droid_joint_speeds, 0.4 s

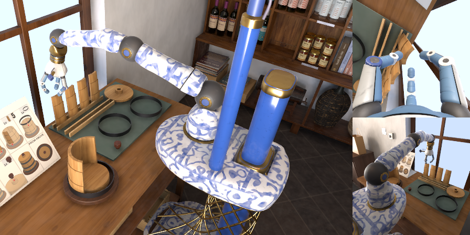R joints -6 67 4 36 3 68 7, 736 114 205, 13 13 -98, 99 -2 13, 43, tips 0 -29 146, 25 15 147, -26 15 147. Torso joints 592. Base. Camera -247 978 1049, 32 -73 -61, -88 -47 10

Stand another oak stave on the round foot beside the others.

[0.00, 0.00, 0.00, 0.04, 0.01, -0.05, 0.00, 0.76, 0.000, 0.012, 0.000, -0.009, -0.006, 0.000, 0.008, -0.005, 0.000, 0.000, 0.000, 0.000, 0.000]
